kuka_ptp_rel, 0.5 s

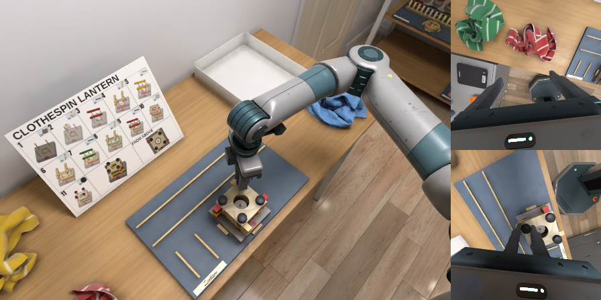R joints 84 57 -84 116 -92 93 -158, 537 -309 128, -1 0 -100, -59 80 1, 25. L joints 110 35 -98 82 -74 96 -134, 677 244 304, 0 0 -100, 0 -100 0, 128. Torso joints 742. Base. Camera 444 99 898, 18 -52 -83, -93 -37 3

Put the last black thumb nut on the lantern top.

R: PTP_REL {A1 -0.88, A2 0.12, A3 0.06, A4 0.26, A5 -1.04, A6 -0.49, A7 11.11}
R: GRIP(0.0)
